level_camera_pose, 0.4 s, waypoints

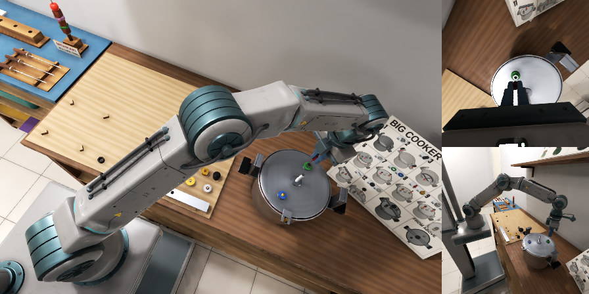R 356 621 302, 0 100 0, 38 0 -93, 7. Base. Camera 1626, 10 88 46, 99 -11 0
R589655325500600500538500407007 B500500500

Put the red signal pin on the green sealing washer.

R589660325500600500538500407000
